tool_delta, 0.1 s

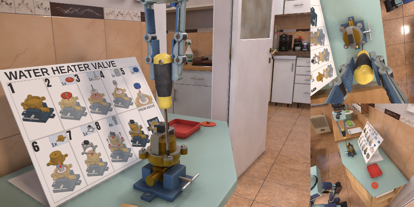R 18 52 500, 0 100 0, 87 0 -50, 33. Base. Camera 1157, -1 23 97, 100 3 0

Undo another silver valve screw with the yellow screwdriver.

R499499502500500444491 B500500500
